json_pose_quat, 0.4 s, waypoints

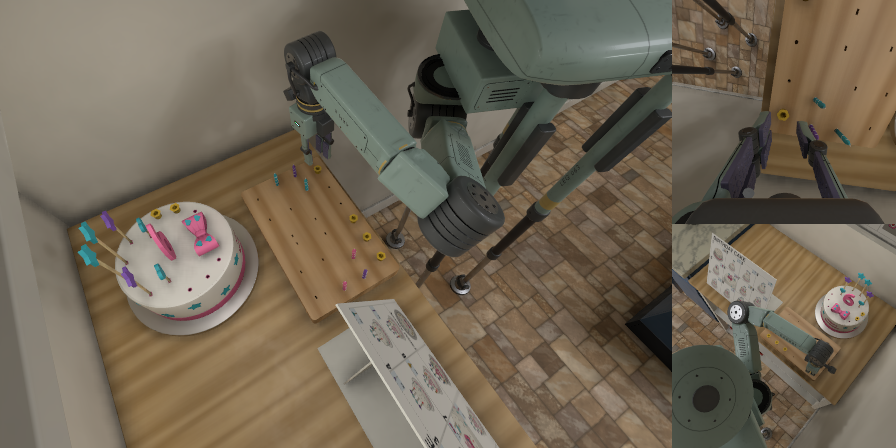R 508 20 968, 0 0 -100, 85 53 0, 33. Base. Camera 553 539 1591, -9 -46 -88, -99 16 1
{"arm": {"position": [0.508, 0.020, 0.968], "rotation": [0.000, 0.482, 0.876, 0.002], "gripper": 0.033}, "base": [0.000, 0.000, 0.000]}

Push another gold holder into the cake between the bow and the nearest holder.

{"arm": {"position": [0.506, 0.020, 0.916], "rotation": [0.000, 0.483, 0.876, 0.001]}}
